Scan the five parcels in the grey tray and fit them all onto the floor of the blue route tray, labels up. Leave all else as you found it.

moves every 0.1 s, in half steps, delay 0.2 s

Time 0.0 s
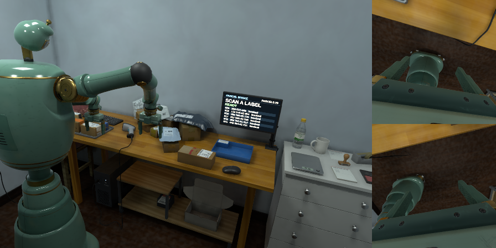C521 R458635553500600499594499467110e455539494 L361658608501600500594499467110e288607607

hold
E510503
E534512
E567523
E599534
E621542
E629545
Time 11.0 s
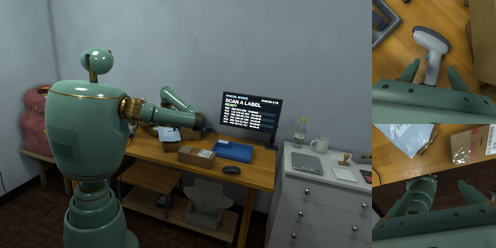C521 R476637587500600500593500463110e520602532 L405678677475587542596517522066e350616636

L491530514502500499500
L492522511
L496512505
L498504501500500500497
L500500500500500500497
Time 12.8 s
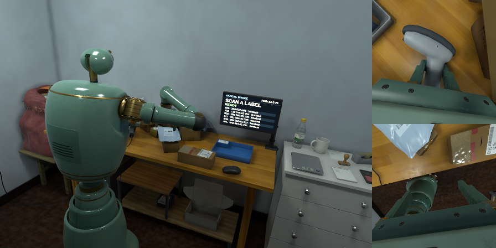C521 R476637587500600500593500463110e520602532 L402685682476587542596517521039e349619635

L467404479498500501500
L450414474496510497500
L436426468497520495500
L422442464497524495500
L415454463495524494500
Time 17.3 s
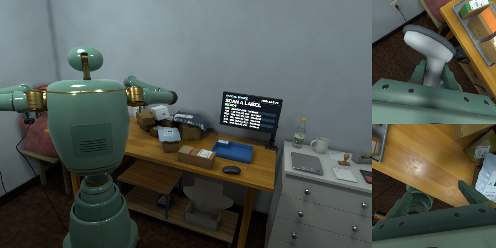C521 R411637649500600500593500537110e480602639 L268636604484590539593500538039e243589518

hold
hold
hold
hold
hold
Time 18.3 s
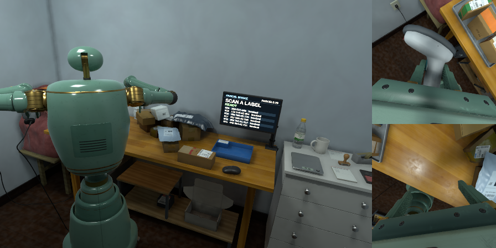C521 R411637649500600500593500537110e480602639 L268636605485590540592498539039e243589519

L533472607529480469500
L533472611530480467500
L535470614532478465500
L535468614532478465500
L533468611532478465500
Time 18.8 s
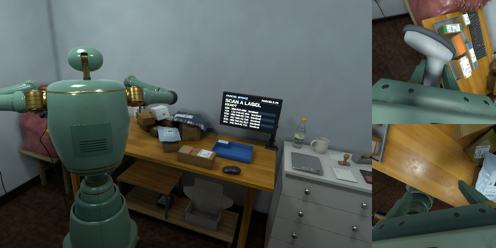C521 R411637649500600500593500537110e480602639 L275631629498582558580467549039e242595534

L531470612535476464500
L531472612535476464500
L531470612535476462500e529542568
L530472608535474462500
L529474606537474463500
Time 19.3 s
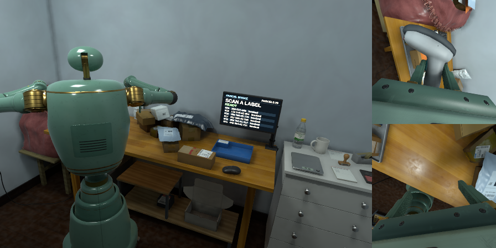C521 R411637649500600500593500537110e480602639 L283623660507561579552430549039e246604554

L529476606535476464500
L528478608530478467500
L528482609529480471500
L528484608528480473500e591542577
L527488605529480471500e602536574
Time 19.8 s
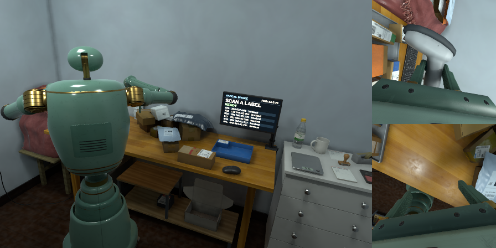C521 R411637649500600500593500537110e480602639 L291617689503533594515406532039e260618574

L526490599527480470500e611530570
L521496574521484477500e602526551
L514500546514488485500e582520533
L507500519508492492500
L503498505
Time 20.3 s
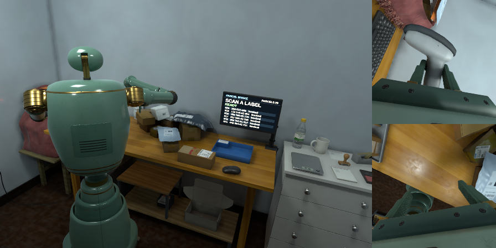C521 R411637649500600500593500537110e480602639 L297615716492511599487401510039e285626593

hold
hold
hold
hold
L499496498
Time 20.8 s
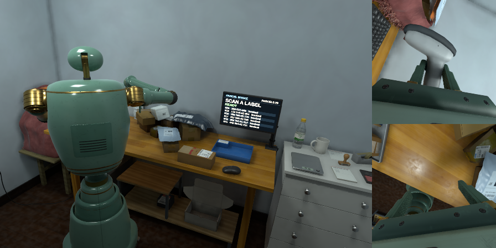C521 R411637649500600500593500537110e480602639 L298615719489508599484401506039e292628595

L499496496
hold
hold
hold
hold
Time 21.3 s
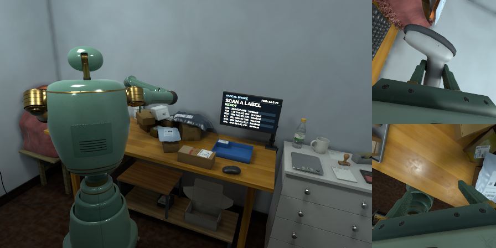C521 R411637649500600500593500537110e480602639 L298615718489508599484401506039e291628594

hold
hold
hold
hold
hold
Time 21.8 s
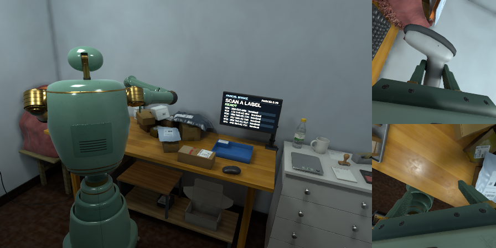C521 R411637649500600500593500537110e480602639 L298615719489508599484401506039e291628594

hold
hold
hold
hold
hold
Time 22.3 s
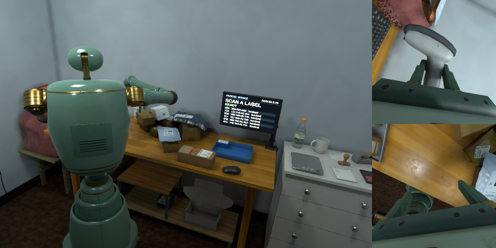C521 R411637649500600500593500537110e480602639 L298615719489508599484401506039e291628594

hold
hold
L492498508501498498500
L485500517
L481500522
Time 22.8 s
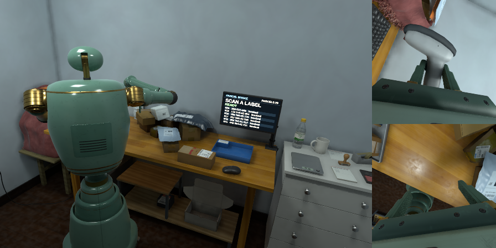C521 R411637649500600500593500537110e480602639 L297615719489508599484401506039e292628595

L482498520
L484498514501498498500
L486496506
L487498503
L487498503
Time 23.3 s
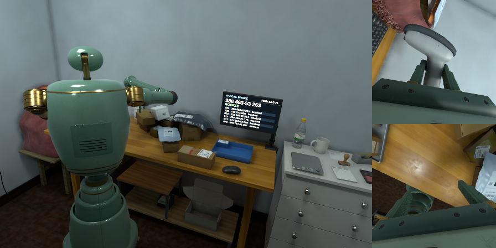C521 R411637649500600500593500537110e480602639 L293615724489507599483402505039e292623598

L487498503
L487496503
L487498503
L489498503
hold
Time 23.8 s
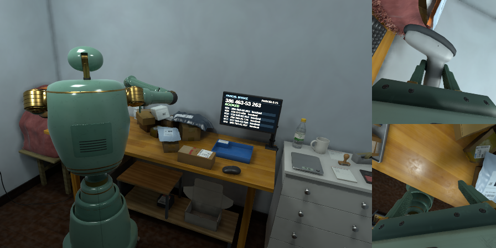C521 R411637649500600500593500537110e480602639 L290615725488507599483402505039e291622598

L498498499
hold
hold
R490496506496498505500 L511498491502500501500
R476490512492498514490 L525500478504500499500
R456484523486494527500 L546504461507502498500e506552471
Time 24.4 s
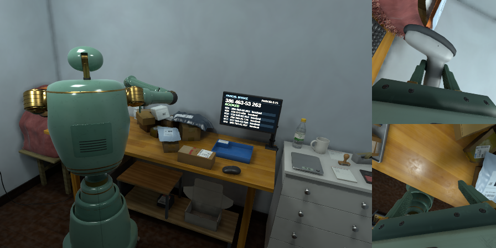C521 R411637649500600500593500537110e480602639 L288615725488507599483402505039e291621599

R439478533482492536488 L566504448509502496500
R427474538477492544500 L577506439509502496500e539580457
R424470541475492545493 L578506435511502497500e550578454
R424468541474490547500 L577506434511502497500e553570450
R424468541476492547492 L579504433512502495500
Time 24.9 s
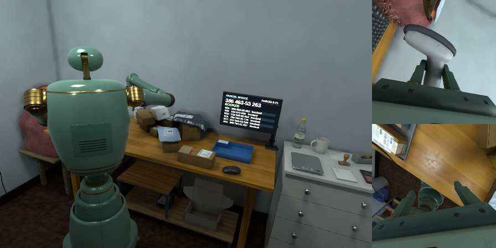C521 R396632657471594482585534539085e472610642 L303617713490501600481402499039e298639588

R424468541477492545500e433542517 L581506433511502497500
R426466542475492545492 L581504433511504497500
R426464544474492547500 L581506433512504495500
R427464544476492547493 L581506433512502495500e564538443
R430464541477492545500 L580504435511502497500e563532445
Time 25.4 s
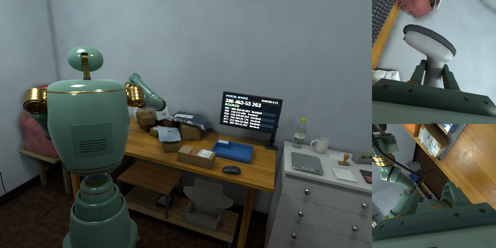C521 R378625667442571460563570533069e458618646 L322618697492493599478403491039e310651577

R435466538478494542500 L575504440511504497500e561526446
R452474530485496531500 L557504454e538516459
R470482519490498520500 L537500471505502497500e515508477
R485490508 L519498485
R495496503499500502497
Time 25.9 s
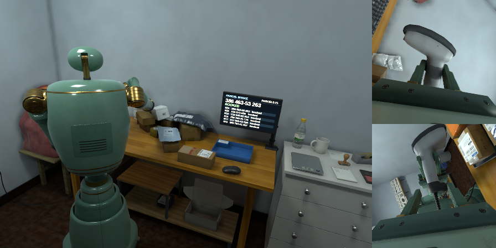C521 R361616678425534443528594518062e437619650 L341620681494484599475405483039e325659563

hold
R501498498500500500500
hold
hold
hold
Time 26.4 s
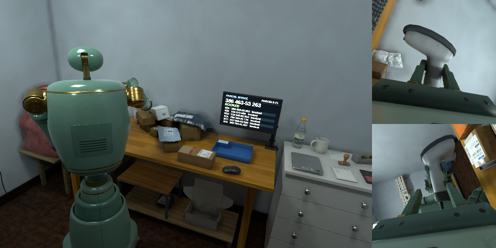C521 R360615679424531443526595517059e436619650 L343620680495484599474405483039e325660563

hold
L500500500
hold
hold
hold
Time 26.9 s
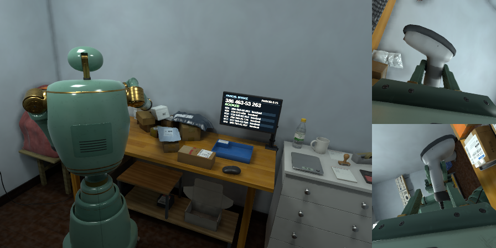C521 R360615679424531443526595517059e436619650 L343621680495484599475405483039e325660563

hold
hold
hold
hold
hold
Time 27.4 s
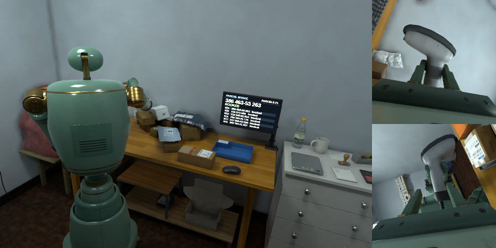C521 R360615679424531443526595517059e436619650 L343621680495484599474405483039e325660563

hold
hold
hold
hold
hold
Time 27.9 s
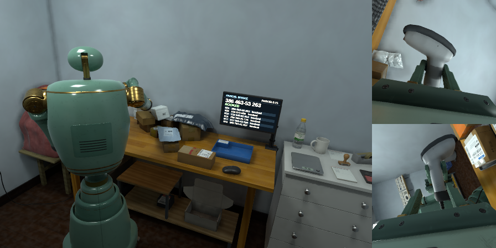C521 R360615679424531443526595517059e436619650 L343621680495484599474405483039e325660563

hold
hold
hold
hold
R490512491500498500500
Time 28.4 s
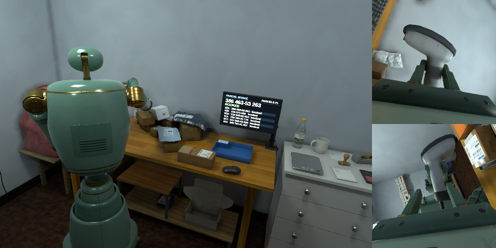C521 R360615679424531443526595517059e436619650 L343621680495484599474405483039e325660563

R482524483500496500497
R472526474
R468522472500498500500 L501498498
R468518472
R473512478
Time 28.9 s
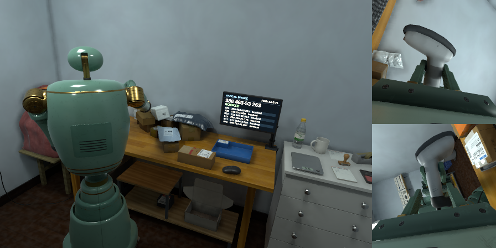C521 R355620675425531441526595518059e434622649 L343621680495484599474405483039e325660563

R485504487
hold
R501500498
R501500498500500500460
R501498498500500500460
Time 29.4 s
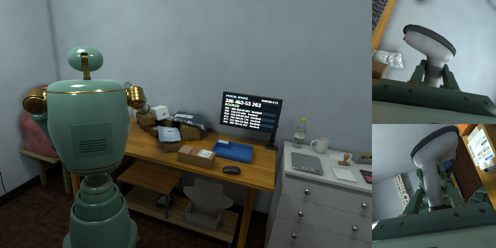C521 R351622671425531441525595518056e432625647 L343621680495484599474405483039e325660563

R500498500500500500490
R500498500500500500490
R500498500500500500490
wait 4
R497498503 L497498503502500501513
R494496507 L494496507e503498505
R493496510500502500500 L493496510e504496507
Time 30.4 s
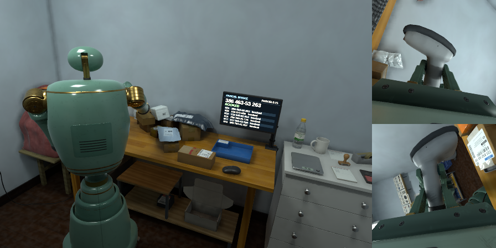C521 R351622671426531441526595518036e432625647 L343621680495484599474405483039e325660563

R495494511 L493496509500502500500e504496507
R496494505 L496496505
hold
hold
L501500498500500500483
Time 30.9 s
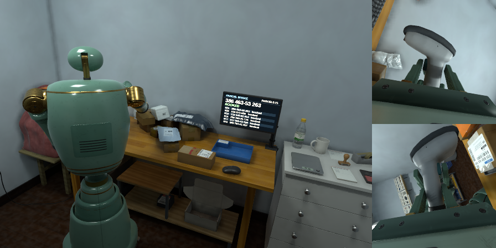C521 R349622674425531442526595517036e430624648 L341620682496483598475405482052e326659564

hold
hold
hold
L498498499
R498498501 L496498501499500502495
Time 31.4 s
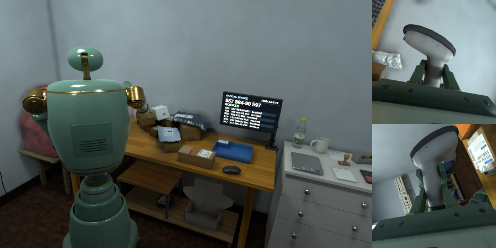C521 R349622673425531442526595517036e430624648 L341620682496483598474405483039e326659564

R493498502 L491498502
R491498504 L489500503
R491498504 L489500503
R491498504 L489498503
R491496504 L489498503
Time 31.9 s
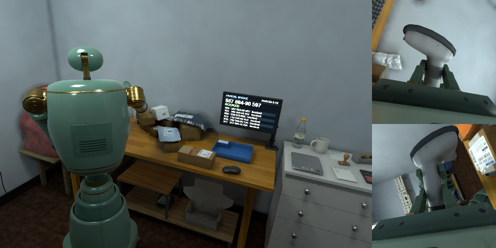C521 R347622674425531441525595517036e428623649 L339620683496483598475405483039e324659565

R491498504 L489500503500498500500
R491498504 L489500503
R491498504 L489500501
R493498504 L491498502
R496496501 L494498500
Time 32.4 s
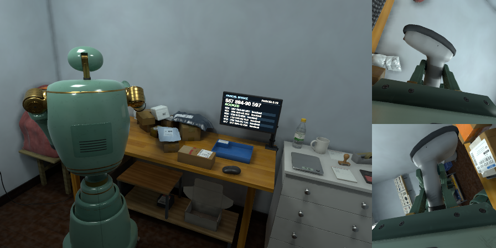C521 R344622675425531441525595517036e425621649 L337620684495483598475405483039e322658565

R500496500 L498498499
hold
hold
R499494496496500499500 L495498495496500499513
R494490490491502495500 L492496492491500495500
R490484485482502489500 L488490484482502489500
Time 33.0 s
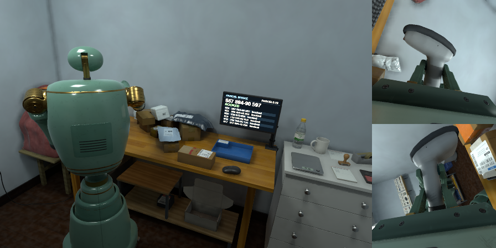C521 R343622676425531441526595517036e424620649 L336620685495483598475405483039e321658566

R485480479477502487500 L485488479477502485500e472494511
R482474476473502486500 L484488477473502484500
R482474474473502484500 L483488479471502484500
R482474476473502484500e489496501 L484488477471504484500
R483476479475502485500e488498499 L486488477475504485483
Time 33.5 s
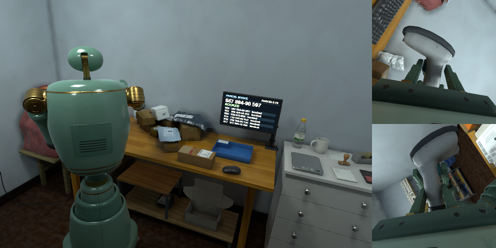C521 R340617671427527437536593498036e423619650 L332618680496503600464407501052e316657568

R486482484480502488500e492498500 L488490484480502488500
R491488489487502494500e496496499 L491492489488500492500
R493494494493500496500 L493496496493500496500
R492498500 L491498502
R491500502 L488500505500498500495
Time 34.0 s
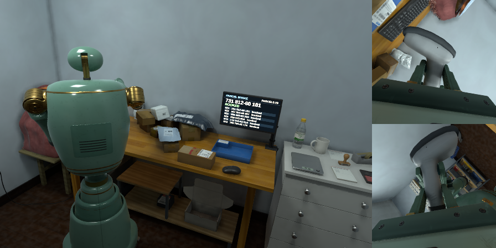C521 R336612667428524435545587482036e421618650 L329616676500520598455413518039e318656571

R491500502 L488498507
R491498502 L488496505
R489498501 L488498505
R489500503 L488498505
R489500503 L488498505
